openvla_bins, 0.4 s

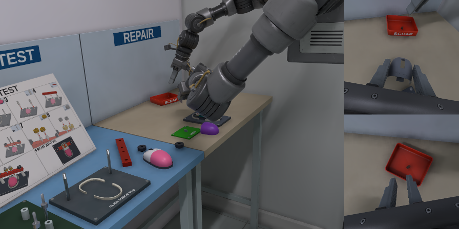R -1 -160 1545, -36 84 40, 24 -33 91, 20. L 58 -78 1394, -26 32 91, 93 -17 32, 46. Base. Camera 474, -5 -94 -33

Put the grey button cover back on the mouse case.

128 128 128 128 128 128 47 149 134 105 125 77 110 87 128 128 128
